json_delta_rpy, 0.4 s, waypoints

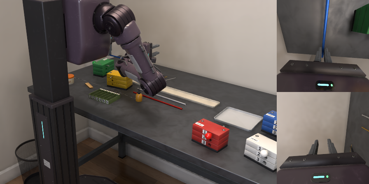R 571 -33 980, 100 3 0, 0 0 -100, 31. L 605 377 865, 0 0 -100, -100 -3 0, 8. Base. Camera -856 -1112 1502, 70 59 -40, 65 -76 1

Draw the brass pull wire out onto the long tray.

{"right": {"position": {"x": -0.4, "y": -0.2, "z": 0.0}}, "left": {"position": {"x": 0.3, "y": -28.5, "z": 94.5}, "rotation": {"roll": 0.0, "pitch": 0.2, "yaw": 0.0}, "grip": 0.00}, "base": {"forward": -0.1, "left": 0.0, "turn_left": 0.0}}
